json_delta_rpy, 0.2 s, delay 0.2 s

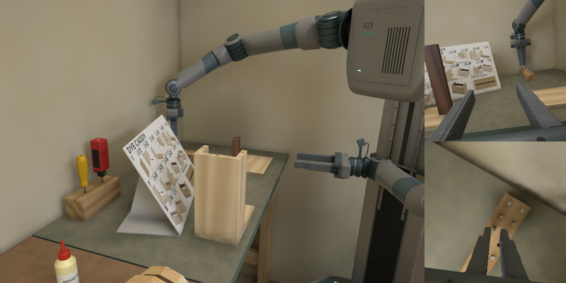R 494 -747 84, 0 0 -100, -48 -88 0, 17. L 235 -185 136, 67 -74 -1, -74 -67 0, 76. Base. Camera 1007 619 538, -44 -85 -30, -89 46 0

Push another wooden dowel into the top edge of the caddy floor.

{"right": {"position": {"x": 0.0, "y": 0.2, "z": -2.6}}}
